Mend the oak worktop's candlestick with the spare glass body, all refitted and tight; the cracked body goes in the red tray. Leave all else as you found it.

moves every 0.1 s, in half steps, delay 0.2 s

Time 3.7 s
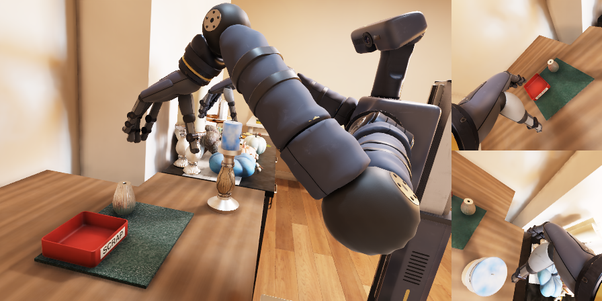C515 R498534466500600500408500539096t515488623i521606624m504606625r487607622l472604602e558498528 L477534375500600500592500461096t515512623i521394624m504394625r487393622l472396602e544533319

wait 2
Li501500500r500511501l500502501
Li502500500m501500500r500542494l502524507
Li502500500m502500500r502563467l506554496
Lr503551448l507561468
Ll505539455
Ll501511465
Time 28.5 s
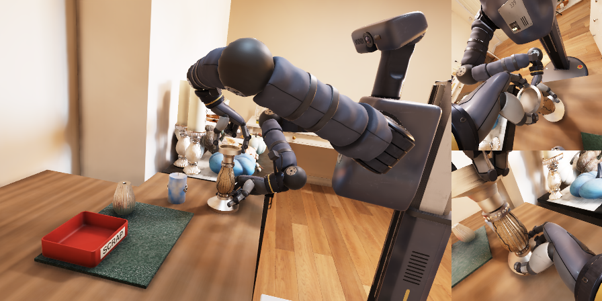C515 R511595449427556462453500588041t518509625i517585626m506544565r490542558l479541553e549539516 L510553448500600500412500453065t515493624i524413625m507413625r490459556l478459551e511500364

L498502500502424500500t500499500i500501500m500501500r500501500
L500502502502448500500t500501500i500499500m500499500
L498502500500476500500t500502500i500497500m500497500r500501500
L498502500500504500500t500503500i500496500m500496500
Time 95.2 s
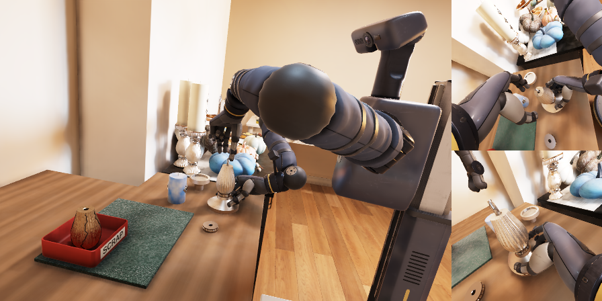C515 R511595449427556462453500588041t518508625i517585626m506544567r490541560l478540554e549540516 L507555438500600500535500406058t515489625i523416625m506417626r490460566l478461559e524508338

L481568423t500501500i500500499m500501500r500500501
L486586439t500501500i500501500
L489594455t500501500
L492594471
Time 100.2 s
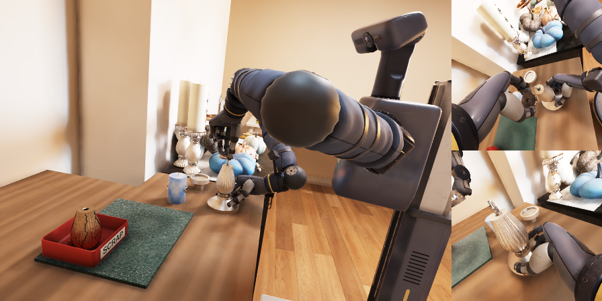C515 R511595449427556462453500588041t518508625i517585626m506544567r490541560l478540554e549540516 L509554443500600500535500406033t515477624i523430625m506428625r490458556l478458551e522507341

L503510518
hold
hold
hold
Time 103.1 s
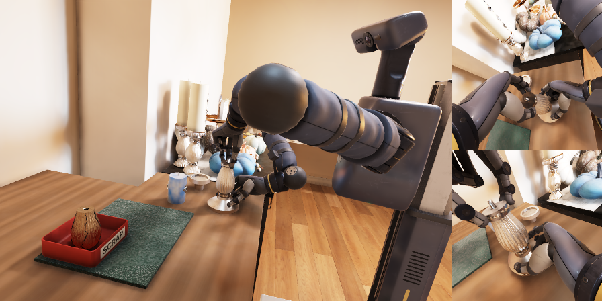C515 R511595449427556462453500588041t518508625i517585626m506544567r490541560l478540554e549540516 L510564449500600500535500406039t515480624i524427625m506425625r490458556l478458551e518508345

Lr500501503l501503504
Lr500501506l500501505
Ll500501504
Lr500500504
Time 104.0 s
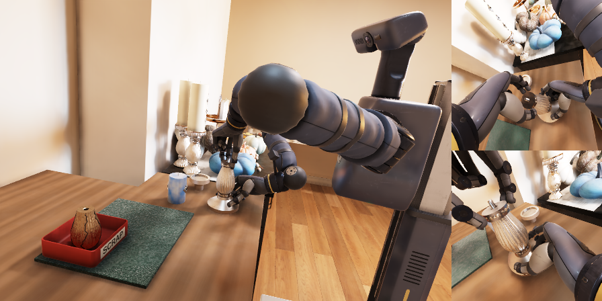C515 R511595449427556462453500588041t518508625i517585626m506544567r490541560l478540554e549540516 L510563449500600500535500406045t515483624i524423625m506423625r490459565l478461558e518508345

L485462519e495478518
L467476542i500498500m500498500e481474543
L450490563e470478566
L439512576e463490578
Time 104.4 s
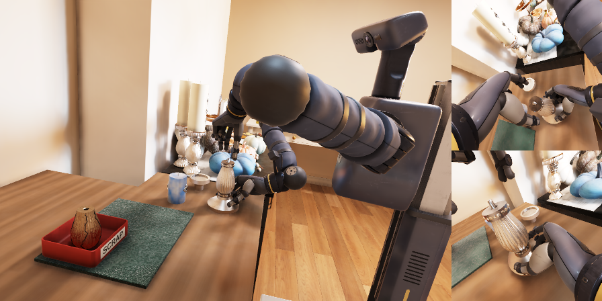C515 R511595449427556462453499588041t518508625i517585626m506544567r490541560l478540554e549540516 L509555450500600500535501406083t515501625i524404626m506404625r490460566l479461559e518505347

L439530578e463502582
L443550572500500500500
L450566563
L461582550
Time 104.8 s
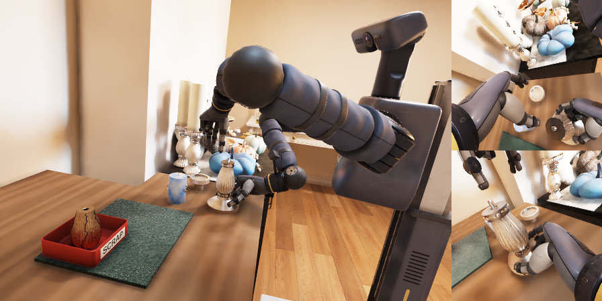C515 R511595449427556462453500588041t518508625i517585626m506544567r490541560l478540554e549539516 L497556465500600500535500406084t514502624i524403626m506404625r490460566l479461559e511502363

L470588536e481536543
L481578521
L491562509
L496542502
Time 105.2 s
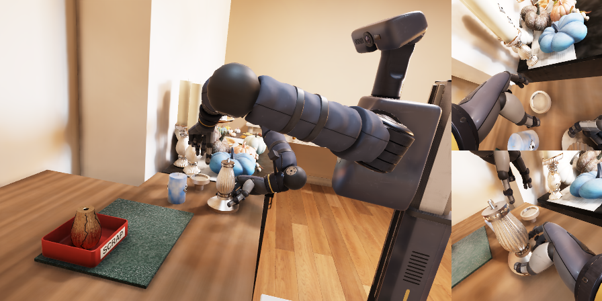C515 R511595449427556462453500588041t518508625i517585626m506544567r490541560l478540554e549540516 L489572477500600500535499406084t515502624i524403626m506404625r490460566l479461559e505509376

L498526500
L498518500
L498516502
hold
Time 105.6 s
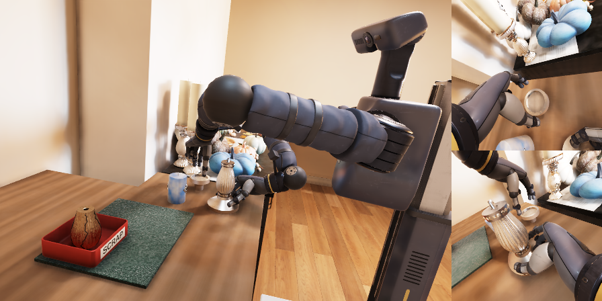C515 R511595449427556462453500588041t518508625i517585626m506544567r490541560l478540554e549540516 L488582478500600500535500406084t515502624i524403626m506404625r490460566l479461559e504514378

hold
hold
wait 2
L500518500t501498500m500502500
L502532502t501492501i500503500m500504500r500500499l500500499
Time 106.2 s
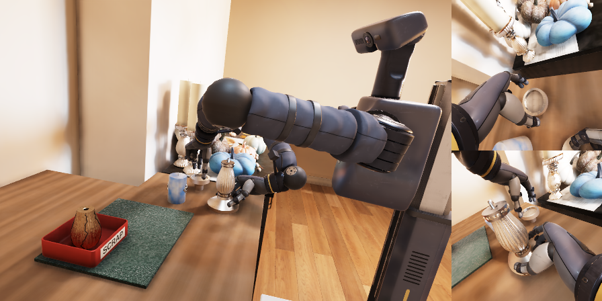C515 R511595449427556462453500588041t518508625i517585626m506544567r490541560l478540554e549540516 L487584478500600500535500406084t515502624i524403626m506404625r490460566l479461559e503515378

L502536502t500496500i500504500m500504500r499500500l500500501
L498526502i500504500l500500501
L498516500t500493500i500503500m500505500r500500499l500500499e500498502
Lt500501500i500501500m500501500r501500500l500500499e500496502
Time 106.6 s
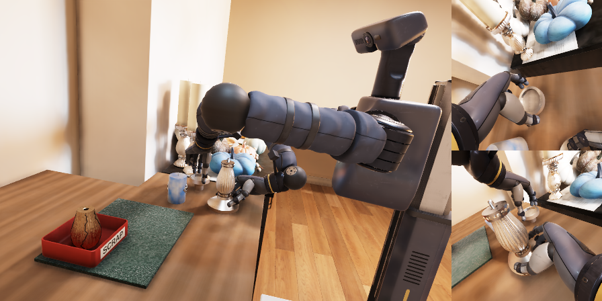C515 R511595449427556462453500588041t518508625i517585626m506544567r490541560l478540554e549540516 L488590478500600500535500406075t515497625i524407626m506407625r490460566l479461560e503518379

Lm500499500
Lt500503500i500503500m500504500r500500501l500500501
Lt500502500i500504500
Lt500502500i500504500m500505500
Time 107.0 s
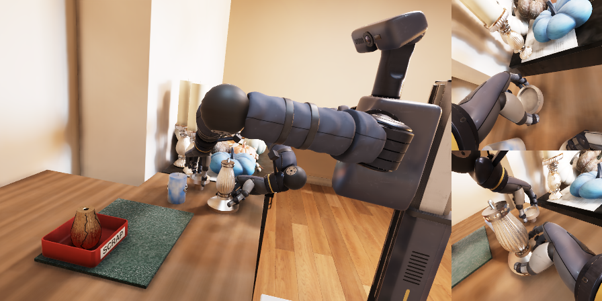C515 R511595449427556462453500588041t518508625i517585626m506544567r490541560l478540554e549539516 L488591478500600500535500406074t515497625i524408626m506409625r491460566l479461559e503518379

Li500504500m500499500
L500500500t500496500i500501500m500502500
Lt501482500i499507500m500508499r500500498l501500498
Lt502470498i499513500m500515498r500500497l501500497
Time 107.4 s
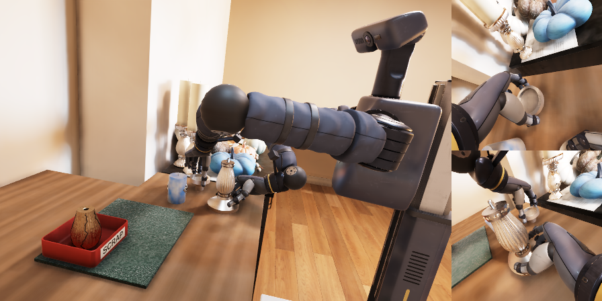C515 R511595449427556462453500588041t518508625i517585626m506544567r490541560l478540554e549539516 L488591478500600500535500406071t515499625i524413626m506413625r490460566l478461560e503518379

Lt502467496i499516499m500517497
Lt501467495i499517498m500518496r500500497l501500497
Li498518498m500518496r500500497
Ll500500498
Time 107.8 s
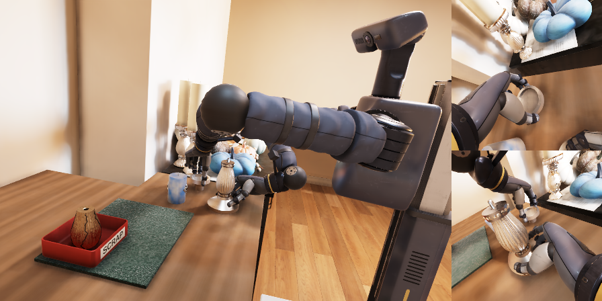C515 R511595449427556462453500588041t518508625i517585626m506544567r490541560l478540554e549539516 L488590478500600500535500406064t515494625i524415626m506415625r490460564l479461557e503518379

Lt502469496i498516499r500500497l500500498
Lt502471496i499515498m499516497l500500498
L498498500t502474498i499513499m500514498r500499497l500499498
L498480500500496500500t502475498m500514498l500499498
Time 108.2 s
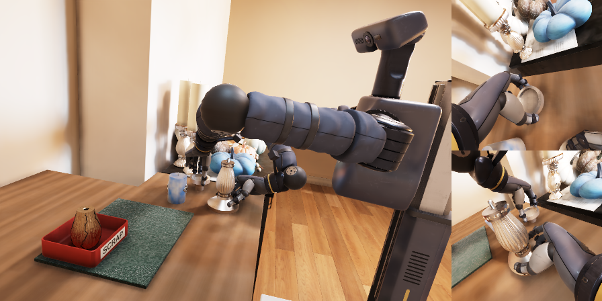C515 R511595449427556462453500588041t518508625i517585626m506544567r490541560l478540554e549539516 L488590478500600500535500406064t515494625i524415626m506415625r490460560l479461554e503518379

L500458500500490500500t502477498i498511499m500512498r499499498
L502440494500480500500t501477498r499499498l500499499
L507432488500468500500l500499499
L511432483500462500500r500499499e513452489
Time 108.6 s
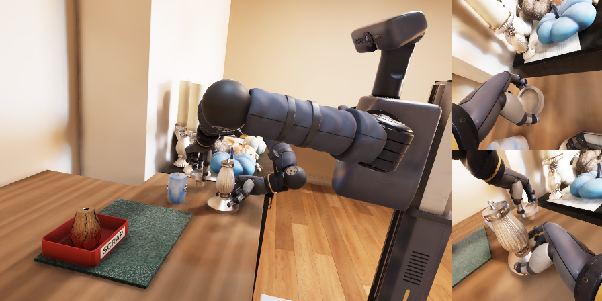C515 R511595449427556462453500588041t518508625i517585626m506544567r490541560l478540554e549539516 L488585478500600500540500408064t515495625i524416625m506416625r490459557l479460552e503515379

L513432481500462500500e515450489
L516434477498464500500e515454489
L520436473498464500500e515458489
L522440469500462500500e517458489
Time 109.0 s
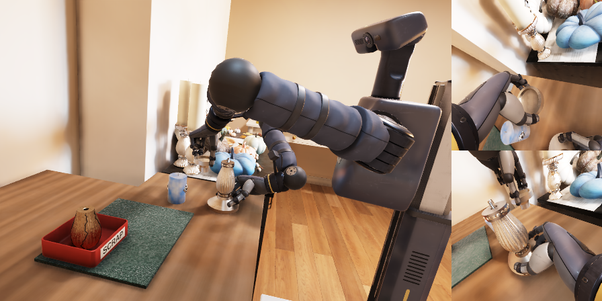C515 R511595449427556462453500588041t518508625i517585626m506544567r490541560l478540554e549540516 L491570474500600500563500422064t515495625i523416625m506416625r490458556l478459551e506506376

L522442467500462498500e519458489
L524444466500462498500t500478498i499510499m500511498r500499499l500499500
L526448464498462500500
L529452460498464500500
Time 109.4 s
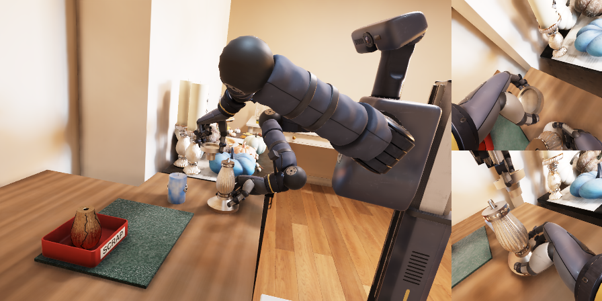C515 R511595449427556462453500588041t518508625i517585626m506544567r490541560l478540554e549540516 L496557467500600501582500443064t515495625i523416625m506416625r490458556l478459551e509497373

L531458456498464500500t500479499
L535468450500462498500t500480499i500509500m500510498
L537482448500464498500t500481499i500508500e521472487
L531500456498470500500
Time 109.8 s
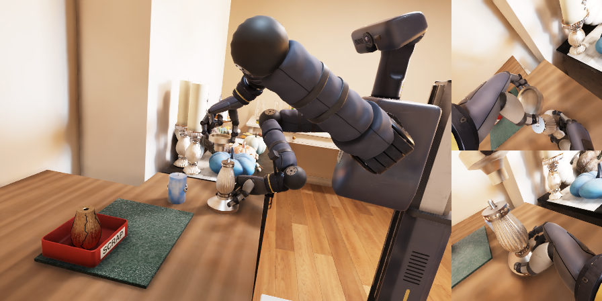C515 R511595449427556462453500588041t518508625i517585626m506544567r490541560l478540554e549540516 L502547458499600500595501468065t515495624i524416625m506416625r490457556l478458551e514489370

L522514467498476500500
L511518481498484498500
L505514490498490498500
L502508496
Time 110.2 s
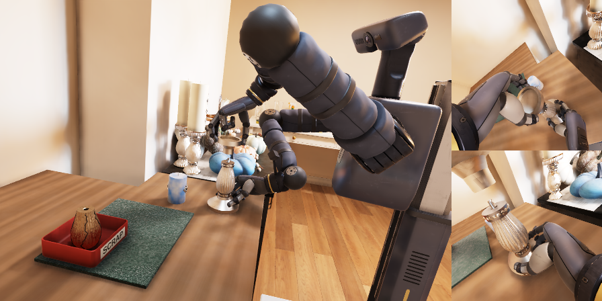C515 R511595449427556462453500588041t518508625i517585626m506544567r490541560l478540554e549540516 L509547449499600500599501489065t514495624i524415625m506416625r490457556l478458551e517485368

hold
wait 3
L498502500
L498504502
L498506502
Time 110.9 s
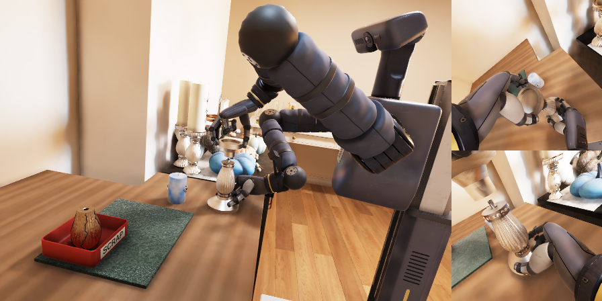C515 R511595449427556462453500588041t518508625i517585626m506544567r490541560l478540554e549540516 L509548448500600500600500492065t514495624i524415625m506416625r490457556l478458551e516486369

L498508500
L498510500
L498512500
L498512500
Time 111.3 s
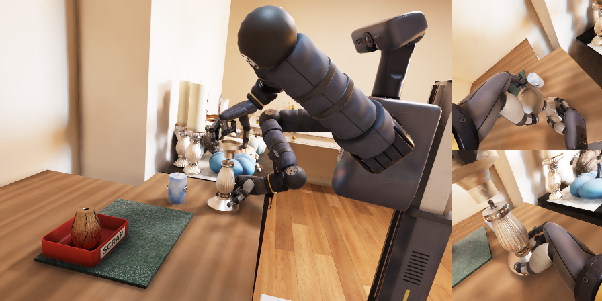C515 R511595449427556462453500588041t518508625i517585626m506544567r490541560l478540554e549540516 L509550449500600500600500491065t514495624i524415625m506416625r490457556l478458551e516486369

L498510500t502481499i498509499m501510498
L498506500
hold
L500502500
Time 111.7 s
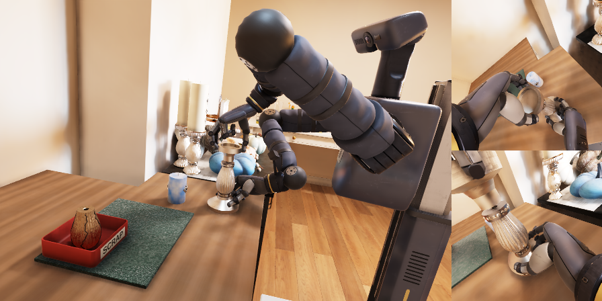C515 R511595449427556462453500588041t518508625i517585626m506544567r490541560l478540554e549540516 L509552449500600500600500492065t515495624i524415625m506416625r490457556l478458551e515487369

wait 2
L500502500500524500500t501484500i499507500m500509499
L500502500500552500500t501485500m500508499e508524446
L502504500500578500500
L502504500500594500500
